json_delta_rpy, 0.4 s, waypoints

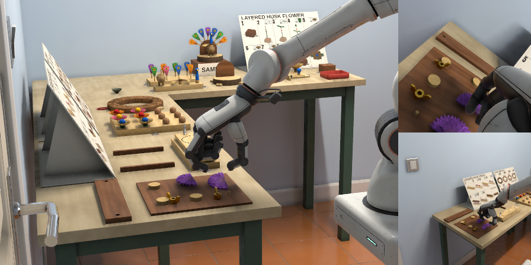R 491 -124 34, 1 -1 -100, 100 -8 2, 27, tips 24 33 155, 24 100 156, 9 62 106, -14 57 94, -31 56 84. Base. Camera 905 1393 562, -23 -94 -26, -97 24 -3

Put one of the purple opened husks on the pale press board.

{"arm": {"position": {"x": 4.1, "y": 1.8, "z": -27.4}, "rotation": {"roll": -7.5, "pitch": 3.6, "yaw": -1.7}, "grip": 0.20, "thumb": {"thumb_x": 0.0, "thumb_y": -0.2, "thumb_z": 0.0}, "index": {"index_x": 0.0, "index_y": 0.2, "index_z": 0.1}, "middle": {"middle_x": 0.0, "middle_y": 0.0, "middle_z": 0.1}, "ring": {"ring_x": -0.1, "ring_y": 0.0, "ring_z": 0.1}, "little": {"little_x": 0.2, "little_y": 0.6, "little_z": -0.3}}}
